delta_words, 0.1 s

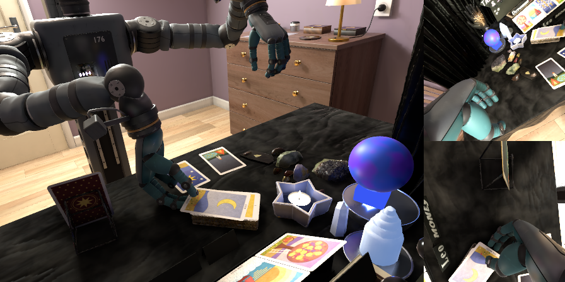R -70 316 406, 75 62 -22, -59 79 18, 16, tips 15 31 125, 24 63 125, 7 62 125, -10 40 66, -21 39 60. L 119 174 733, -8 99 11, -57 -14 81, 40, tips 15 -19 124, 21 -74 125, 4 -74 125, -12 -75 122, -28 -77 109. Camera 346, -3 46 89, 100 7 0

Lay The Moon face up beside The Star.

R right 4 near 2 tipaway 0 close 1t500500500i500500500m500500500r500501500l501500500 L right 0 close 1t500501500i500500500m500500500r500500500l500500500
